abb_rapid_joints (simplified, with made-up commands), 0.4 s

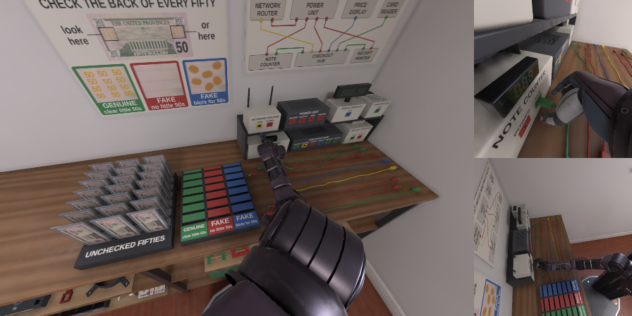R joints 3 33 39 78 -17 -72 106, 322 -670 53, 44 -38 -81, -66 -75 0, 26, tips 11 14 104, 13 68 105, 5 37 56, -8 35 50, -18 33 46. Torso joints 699. Base. Head -52 45. Camera 101 -68 623, 43 -56 -71, -79 -62 0
MoveAbsJ [3.5,33.1,38.7,78.2,-16.8,-72.2,106.2], v10, fine, tool0;
g_MoveTo 26.1;
Set_thumb [11.4,13.5,104.0];
Set_index [12.6,67.9,104.6];
Set_middle [5.3,36.6,56.2];
Set_ring [-8.1,34.6,50.2];
Set_little [-18.4,33.2,46.2];
Set_torso [699.2];
Set_base [0.0,0.0,0.0];
Set_head [-52.0,44.9];

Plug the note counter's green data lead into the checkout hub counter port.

MoveAbsJ [-11.0,30.7,42.1,98.3,-12.2,-73.2,97.1], v300, fine, tool0;
g_MoveTo 27.6;
Set_thumb [12.6,11.8,104.1];
Set_index [12.6,67.3,104.6];
Set_middle [5.3,36.4,61.8];
Set_ring [-8.1,33.3,53.5];
Set_little [-18.4,32.9,48.9];
Set_head [-51.9,44.9];
